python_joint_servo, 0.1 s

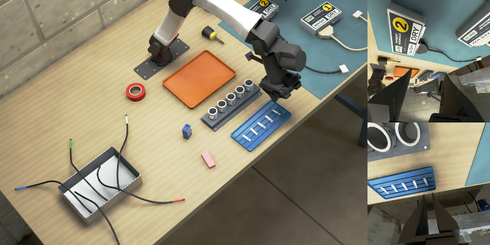R joints 14 27 81 52 92 12, 478 -194 74, 33 4 -94, -3 100 3, 16. L joints 57 -24 127 40 90 -17, 220 73 129, 32 -51 -80, 93 31 17, 75. Camera 1232 -1024 1538, -49 32 -81, 66 75 -10
right.servo_j([0.244, 0.474, 1.420, 0.914, 1.612, 0.209])
right.gripper.move(0.016)
left.servo_j([1.000, -0.419, 2.217, 0.701, 1.563, -0.301])
left.gripper.move(0.075)

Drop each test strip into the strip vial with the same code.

right.servo_j([0.266, 0.502, 1.415, 0.897, 1.633, 0.147])
